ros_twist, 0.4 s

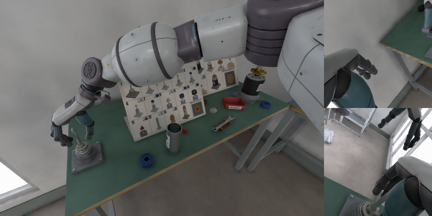R 555 330 113, -5 6 -100, -46 89 7, 40, tips 21 28 153, 33 88 154, 9 88 154. L 397 563 170, -1 0 -100, -98 -18 1, 119, tips 21 14 152, 30 -130 154, 6 -130 154. Base. Camera 253 7 493, 80 6 -60, 7 -100 0

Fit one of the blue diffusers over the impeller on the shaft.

right_twist: {linear: {x: 0.012, y: -0.023, z: 0.222}, angular: {x: 0.01, y: -0.01, z: 0.54}}
right_gripper: {position: 0.071}
right_thumb: {thumb_x: 0.000, thumb_y: -0.032, thumb_z: 0.000}
right_index: {index_x: 0.000, index_y: 0.030, index_z: 0.000}
right_middle: {middle_x: -0.001, middle_y: 0.030, middle_z: 0.000}
left_twist: {linear: {x: 0.000, y: 0.000, z: 0.000}, angular: {x: 0.00, y: 0.00, z: 0.00}}
left_gripper: {position: 0.119}
left_thumb: {thumb_x: 0.000, thumb_y: 0.000, thumb_z: 0.000}
left_index: {index_x: 0.000, index_y: 0.000, index_z: 0.000}
left_middle: {middle_x: 0.000, middle_y: 0.000, middle_z: 0.000}
cmd_vel: {linear: {x: 0.000, y: 0.000}, angular: {z: 0.000}}
